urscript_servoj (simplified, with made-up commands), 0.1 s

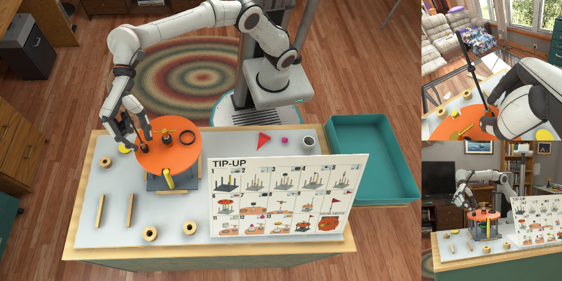R joints 73 33 56 29 75 -30, 492 -625 203, 60 36 -71, 50 -87 -1, 14, tips 21 41 177, 22 92 178, 8 62 105, -14 57 94, -30 56 83. Torso joints 315. Camera 920 -484 892, -48 9 -87, 20 98 -1
servoj([1.2773, 0.5739, 0.9753, 0.5029, 1.3135, -0.5275])
rq_move(228)
set_thumb([0.021, 0.041, 0.177])
set_index([0.022, 0.092, 0.178])
set_middle([0.008, 0.062, 0.105])
set_ring([-0.014, 0.057, 0.094])
set_little([-0.030, 0.056, 0.083])
set_torso([0.315])

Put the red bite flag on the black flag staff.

servoj([1.2895, 0.5929, 0.9012, 0.4680, 1.3702, -0.5100])
rq_move(227)
set_little([-0.030, 0.055, 0.085])
